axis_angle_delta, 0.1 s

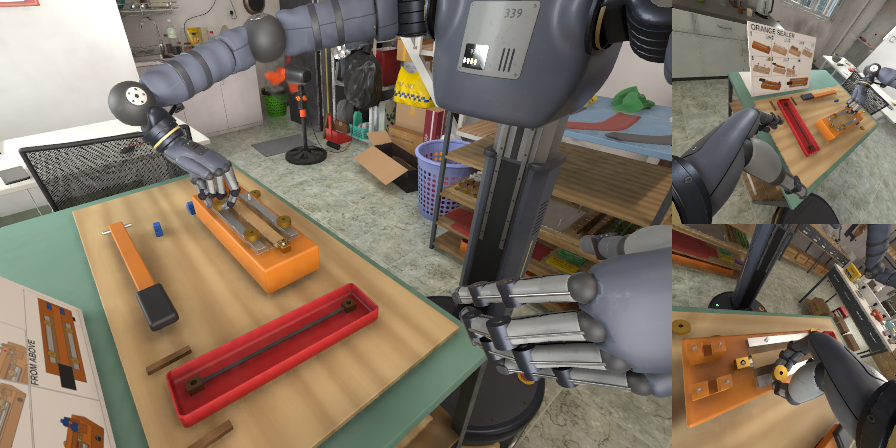R 562 -272 98, 0 -1 -100, -71 71 -1, 20, tips 14 29 124, 24 64 125, 6 63 125, -10 41 65, -22 40 59. L 517 298 255, -36 -74 -57, -93 31 18, 96, tips 15 12 123, 21 -106 124, 4 -106 125, -13 -107 122, -28 -104 102. Base. Camera 766 371 441, -51 -67 -54, -78 63 -3

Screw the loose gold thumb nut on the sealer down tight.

right position: 0.0 0.0 0.0; rotation: 0.00 0.00 -1.00 17.8; gripper: 0.4; thumb: 0.2 1.3 -0.4; index: -0.1 -0.6 -0.2; middle: 0.0 -0.5 -0.2; ring: 0.0 0.0 -0.3; little: 0.1 0.0 -0.2
left position: 0.0 -0.1 0.0
base: 0.0 0.0 0.0
